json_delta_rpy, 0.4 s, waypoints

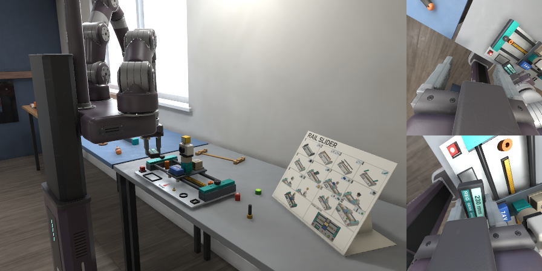R 268 115 138, 0 0 -100, 97 -26 0, 43. L 302 353 351, 0 0 -100, 34 -94 0, 85. Base. Camera -410 -1140 567, 59 77 -24, 79 -61 -1

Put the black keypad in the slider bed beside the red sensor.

{"right": {"position": {"x": -7.1, "y": 0.5, "z": -83.7}, "rotation": {"roll": 0.1, "pitch": 0.2, "yaw": 14.4}, "grip": 0.35}, "left": {"position": {"x": 1.0, "y": -0.4, "z": -0.3}, "rotation": {"roll": 0.0, "pitch": 0.1, "yaw": 0.0}}, "base": {"forward": -0.1, "left": 0.0, "turn_left": 0.0}}
